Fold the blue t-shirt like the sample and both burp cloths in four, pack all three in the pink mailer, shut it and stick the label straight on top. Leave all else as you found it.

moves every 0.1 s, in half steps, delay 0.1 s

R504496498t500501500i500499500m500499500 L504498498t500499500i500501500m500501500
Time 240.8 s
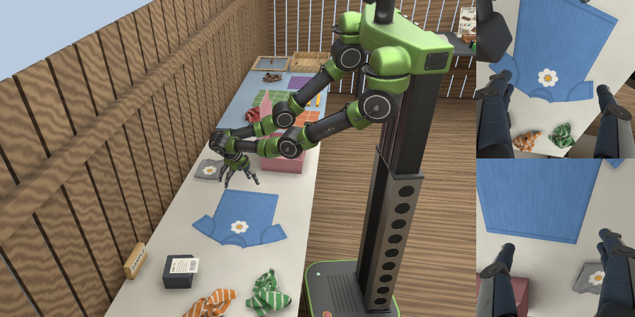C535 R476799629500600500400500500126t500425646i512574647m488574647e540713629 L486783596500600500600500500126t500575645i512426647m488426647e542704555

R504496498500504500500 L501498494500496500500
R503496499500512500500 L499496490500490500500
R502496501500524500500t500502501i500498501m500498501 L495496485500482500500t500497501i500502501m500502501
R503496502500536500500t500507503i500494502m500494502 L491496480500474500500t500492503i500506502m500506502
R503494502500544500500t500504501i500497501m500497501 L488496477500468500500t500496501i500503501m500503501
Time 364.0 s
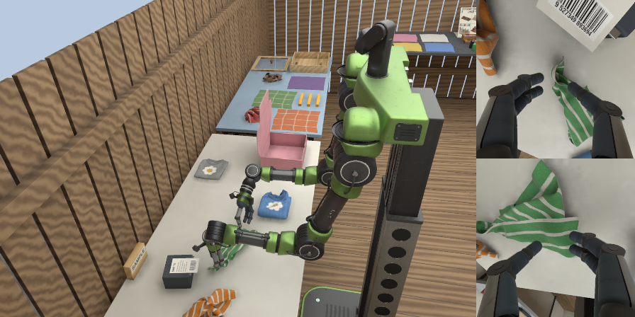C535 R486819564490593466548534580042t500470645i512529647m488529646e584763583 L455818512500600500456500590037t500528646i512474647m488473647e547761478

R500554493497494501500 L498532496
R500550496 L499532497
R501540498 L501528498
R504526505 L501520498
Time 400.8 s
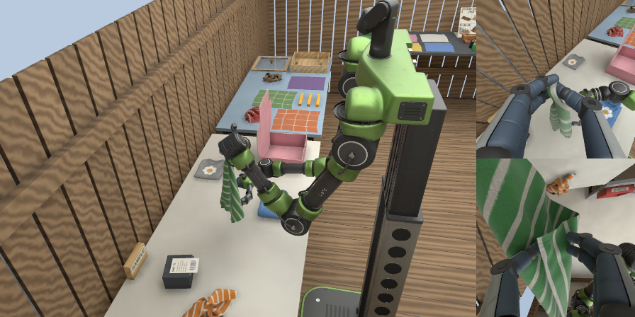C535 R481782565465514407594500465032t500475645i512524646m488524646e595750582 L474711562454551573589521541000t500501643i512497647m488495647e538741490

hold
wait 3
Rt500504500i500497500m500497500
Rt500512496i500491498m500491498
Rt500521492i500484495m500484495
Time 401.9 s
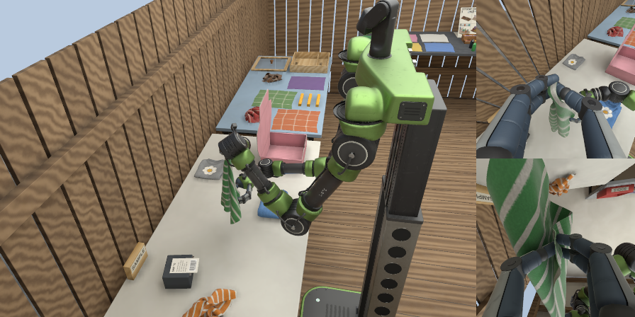C535 R481782565465514407594500465000t500497638i512508642m488507642e595750582 L474711562454551573589521541000t500501643i512497647m488495647e538741490

Rm500491497
Rt500509496i500490496m500489496
Rt500511495i500489495m500488495
hold
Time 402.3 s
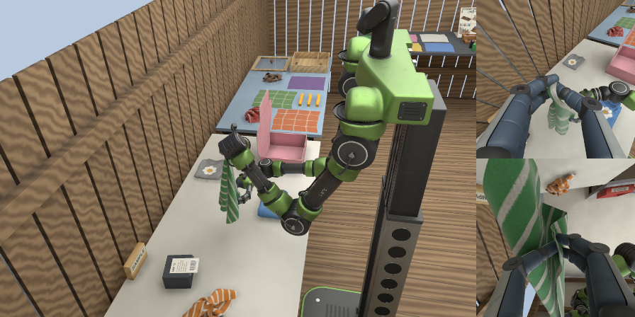C535 R481782565465514407594500465000t500497639i512508643m488507643e595750582 L474711562454551573589521541000t500501643i512497647m488495647e538741490

Ri500488495m500488495
hold
hold
Rt500512494m500487494
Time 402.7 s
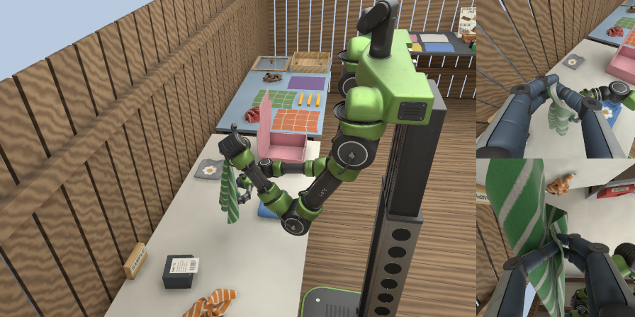C535 R481782565465514407594500465000t500497639i512507644m488507644e595750582 L474711562454551573589521541000t500501643i512497647m488495647e538741490

hold
Ri500487495
hold
hold
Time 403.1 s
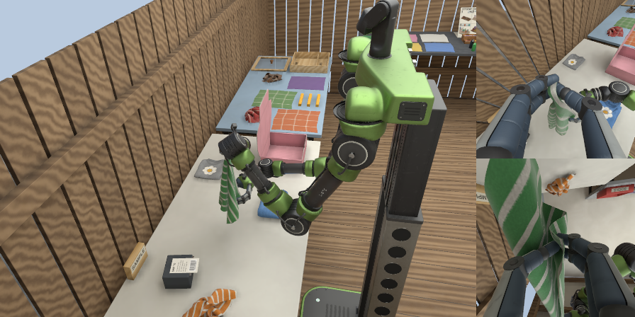C535 R481782565465514407594500465000t500497640i512507644m488507644e595750582 L474711562454551573589521541000t500501643i512497647m488495647e538741490

Ri500487494
Rt500513494
Rm500486494
hold
Rt500513493i500486493
Rm500485493
R503496502503500502500 L501500494501498498500
R504494509510498506500 L497504486500494493500
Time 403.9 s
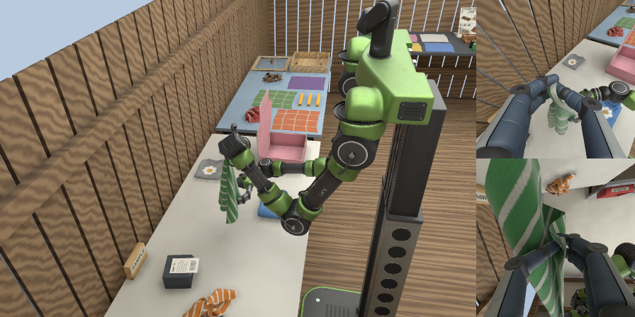C535 R481782565465514407594500465000t500498640i512507644m488506645e595750582 L474711562454551573589521541000t500501643i512497647m488495647e538741490

R504488516517498510500 L492508474501488487500
R503482525526498516500 L487514464500482481500
R503478530531496519500 L482518456500476477500
R503476534535496519500 L479520454499474474500
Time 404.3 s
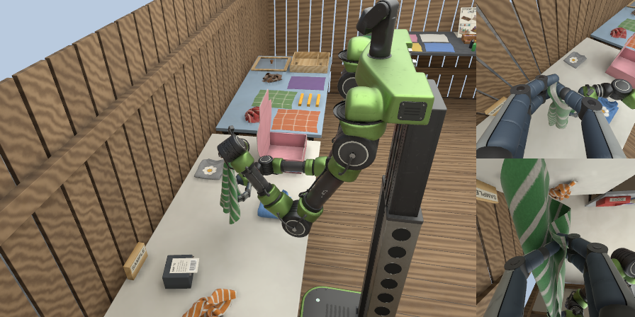C535 R481780569465523409594511467000t500498640i512507644m488506645e596750582 L472713557453555569587513549000t500501643i512496647m488495647e539742487

R501476533535496519500 L478520456498474473500
R498476534535496519500 L477520458498474473500
R496474533534496521500 L474522461499474474500
R494472534536496522500 L475522464499474474500
